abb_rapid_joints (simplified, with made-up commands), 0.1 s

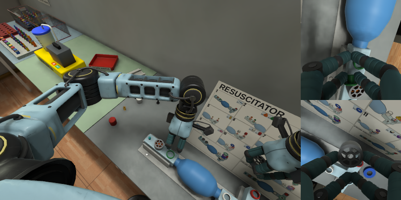R joints 106 64 -105 135 -85 85 -36, 344 -195 166, 0 1 -100, 27 -96 -1, 28, tips 19 -23 130, 19 22 130, -19 5 130, -19 -5 131. L joints 68 26 -80 104 -90 97 -104, 340 36 92, -33 -3 -94, -94 4 33, 0, tips 19 7 130, 19 -7 130, -19 -12 131, -19 12 131. Torso joints 670. Base. Camera 123 31 585, 58 27 -77, 42 -91 0
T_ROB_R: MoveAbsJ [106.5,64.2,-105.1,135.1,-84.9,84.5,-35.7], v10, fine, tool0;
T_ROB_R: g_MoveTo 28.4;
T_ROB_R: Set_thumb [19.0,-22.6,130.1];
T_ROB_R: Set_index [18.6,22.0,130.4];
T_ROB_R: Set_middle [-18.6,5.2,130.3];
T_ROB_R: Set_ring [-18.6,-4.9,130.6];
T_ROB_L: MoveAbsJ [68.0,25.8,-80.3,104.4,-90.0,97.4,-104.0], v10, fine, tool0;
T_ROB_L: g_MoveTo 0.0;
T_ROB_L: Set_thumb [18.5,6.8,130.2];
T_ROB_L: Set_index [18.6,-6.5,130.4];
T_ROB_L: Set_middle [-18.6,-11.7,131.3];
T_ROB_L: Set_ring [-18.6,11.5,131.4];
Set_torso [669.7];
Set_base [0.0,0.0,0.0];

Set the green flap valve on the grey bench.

T_ROB_R: MoveAbsJ [106.5,64.1,-105.1,135.1,-84.9,84.5,-35.6], v10, fine, tool0;
T_ROB_R: g_MoveTo 13.0;
T_ROB_R: Set_thumb [19.0,-8.3,125.7];
T_ROB_R: Set_index [19.6,-2.0,120.4];
T_ROB_R: Set_middle [-18.6,-16.2,117.2];
T_ROB_R: Set_ring [-18.6,17.5,117.4];
T_ROB_L: MoveAbsJ [69.5,28.3,-78.0,104.8,-92.0,95.0,-103.0], v150, fine, tool0;
T_ROB_L: Set_thumb [18.5,5.1,129.4];
T_ROB_L: Set_index [18.6,-3.5,129.4];
T_ROB_L: Set_middle [-18.6,-5.6,129.2];
T_ROB_L: Set_ring [-18.6,5.3,129.2];
Set_base [0.0,-0.1,0.0];
